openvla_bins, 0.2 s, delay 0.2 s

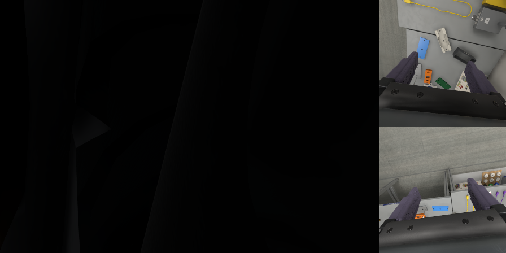R 138 224 490, -8 72 69, -51 57 -65, 94. L -298 50 643, -8 72 69, -85 -41 32, 94. Base. Camera 858, 8 -72 -69

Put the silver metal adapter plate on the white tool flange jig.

128 128 128 128 128 128 255 128 128 128 128 128 128 255 146 110 141
